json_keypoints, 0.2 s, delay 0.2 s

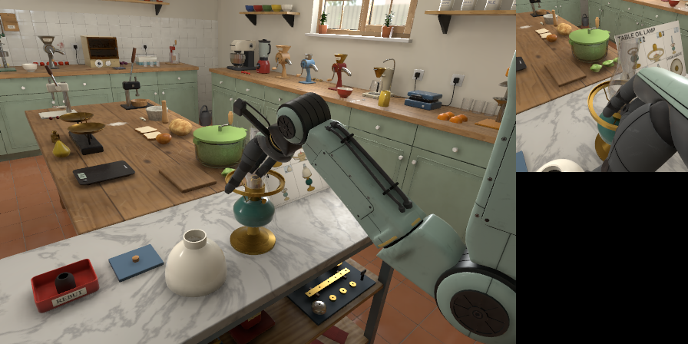R 541 66 299, 41 38 -83, 68 -74 0, 59, tips 20 2 149, 20 110 150, 8 52 90, -13 48 80. Camera -26 415 614, 74 -53 -41, -56 -82 4
{"arm": {"points": [492.5, 20.5, 398.7, 514.6, 94.9, 298.9, 568.3, 36.4, 298.8], "thumb": [19.6, 2.5, 148.7], "index": [19.5, 109.5, 150.3], "middle": [7.9, 52.5, 89.6], "ring": [-13.4, 48.2, 79.7]}}

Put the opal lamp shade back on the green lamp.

{"arm": {"points": [518.3, 46.3, 310.5, 535.1, 125.6, 213.6, 594.7, 73.0, 213.4], "thumb": [19.8, 2.4, 148.6], "index": [19.6, 108.9, 150.2], "middle": [7.9, 52.5, 89.7], "ring": [-13.3, 48.2, 79.8]}}
